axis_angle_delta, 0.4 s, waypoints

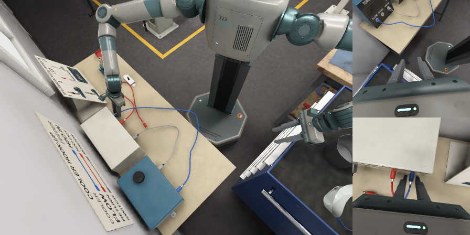R 557 -509 866, 31 -12 -94, -35 -94 0, 29. L 386 342 1049, 20 -50 -84, -93 -38 0, 45. Base. Camera 819 123 1862, -35 -26 -90, -45 89 -7

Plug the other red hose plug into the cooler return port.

right position: -1.2 1.6 2.7; rotation: 0.02 -0.05 1.00 3.9
left position: 0.1 0.0 0.0
